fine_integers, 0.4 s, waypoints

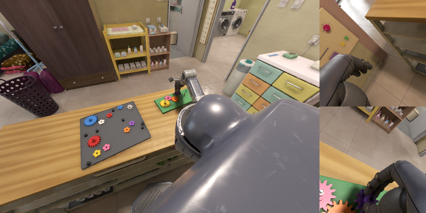R 406 -661 869, 0 0 -100, 74 -67 0, 11, tips 14 32 125, 24 56 126, 6 61 125, -10 43 56, -22 41 51. L 331 410 875, 0 0 -100, -87 -50 0, 96, tips 15 12 123, 21 -106 124, 4 -106 125, -13 -107 122, -28 -104 102. Base. Head -50 48. Camera 83 -61 1419, 43 -51 -74, -76 -65 0
40648,-66052,86903,-28693,-12745,-14,1136,1379,3198,12469,2410,5590,12570,584,6078,12544,-1013,4311,5592,-2175,4149,5122,33130,40959,87549,-27198,15672,75,9600,1505,1200,12308,2110,-10568,12423,401,-10622,12529,-1254,-10689,12155,-2815,-10438,10222,0,0,0,-8652,8346

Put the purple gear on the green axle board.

40644,-65995,85911,-28690,-12747,-9,0,1563,4421,12147,2261,4975,12360,574,5470,12312,-1027,4341,5571,-2130,4129,5168,33137,40939,87550,-27205,15675,63,9600,1504,1200,12308,2111,-10567,12423,401,-10621,12530,-1255,-10690,12155,-2815,-10437,10222,-2,13,1,-8648,8346
